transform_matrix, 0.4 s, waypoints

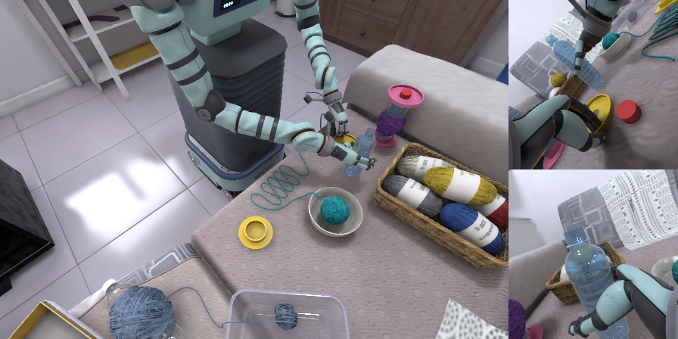R 586 83 86, 24 87 -43, 96 -27 0, 66, tips 13 0 105, 18 78 105, 4 79 105. L 450 157 15, 20 -6 -98, -94 25 -21, 9, tips 12 -28 104, 18 -50 105, 3 -50 106. Camera 735 -471 677, -46 37 -81, 67 74 -4
right matrix: 0.115 0.964 0.241 0.586 0.410 -0.267 0.872 0.083 0.905 -0.001 -0.426 0.086; gripper: 0.066; thumb: 0.013 0.000 0.105; index: 0.018 0.078 0.105; middle: 0.004 0.079 0.105
left matrix: -0.261 -0.943 0.205 0.450 -0.965 0.254 -0.059 0.157 0.004 -0.213 -0.977 0.015; gripper: 0.009; thumb: 0.012 -0.028 0.104; index: 0.018 -0.050 0.105; middle: 0.003 -0.050 0.106

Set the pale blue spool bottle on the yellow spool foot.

right gripper: 0.053; thumb: 0.013 0.005 0.105; index: 0.018 0.069 0.105; middle: 0.004 0.071 0.105
left matrix: -0.260 -0.943 0.209 0.451 -0.966 0.253 -0.058 0.158 0.002 -0.217 -0.976 0.011; gripper: 0.000; thumb: 0.012 -0.033 0.105; index: 0.018 -0.042 0.105; middle: 0.003 -0.042 0.105
